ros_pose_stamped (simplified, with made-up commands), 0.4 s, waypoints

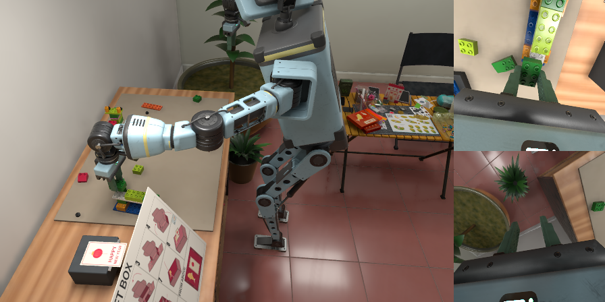R 338 -297 202, 0 0 -100, 19 98 0, 39. L 568 590 103, 1 -1 -100, 5 100 -1, 30. Base. Camera 77 1271 963, 13 -72 -68, -98 -18 1
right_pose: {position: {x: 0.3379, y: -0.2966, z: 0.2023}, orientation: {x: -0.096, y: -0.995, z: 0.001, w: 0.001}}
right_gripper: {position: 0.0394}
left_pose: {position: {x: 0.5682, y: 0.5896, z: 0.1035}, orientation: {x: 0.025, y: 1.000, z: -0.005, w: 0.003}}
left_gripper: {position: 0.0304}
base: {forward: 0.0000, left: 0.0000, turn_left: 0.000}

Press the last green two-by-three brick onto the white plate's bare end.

right_pose: {position: {x: 0.3380, y: -0.2966, z: 0.2022}, orientation: {x: -0.096, y: -0.995, z: 0.001, w: 0.001}}
left_pose: {position: {x: 0.5697, y: 0.6017, z: 0.0944}, orientation: {x: 0.013, y: 1.000, z: 0.001, w: 0.002}}
left_gripper: {position: 0.0203}
